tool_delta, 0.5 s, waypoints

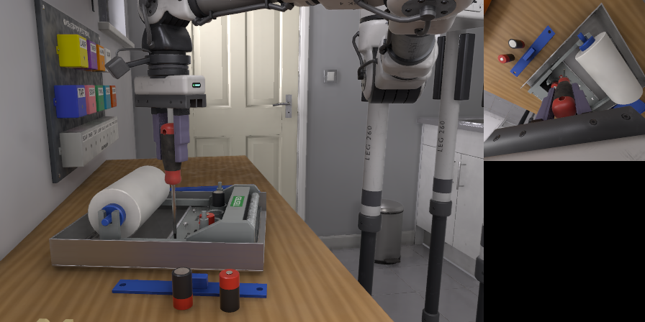R -113 105 629, 0 100 0, -82 0 57, 31. Base. Camera 278, 0 19 98, 100 1 0

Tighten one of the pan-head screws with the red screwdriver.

R502498502500500634490
